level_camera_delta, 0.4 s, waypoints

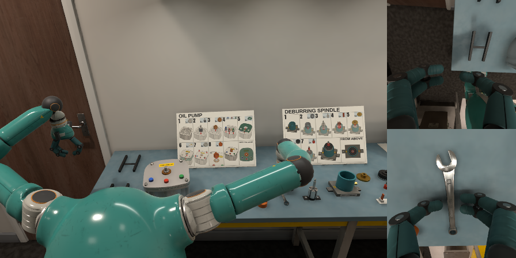R 356 822 918, 1 100 -2, 100 -1 1, 28, tips 0 -23 129, 12 22 130, -12 22 130. L -569 577 926, 1 100 1, 100 -1 -4, 26, tips 0 22 129, 12 -21 130, -12 -21 131. Base. Camera 828, -3 46 89, 100 6 0

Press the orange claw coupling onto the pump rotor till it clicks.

R490461492500483500501t500500500i500500500m500500500 L500500500t500500500i500501500m500500500 B500500500
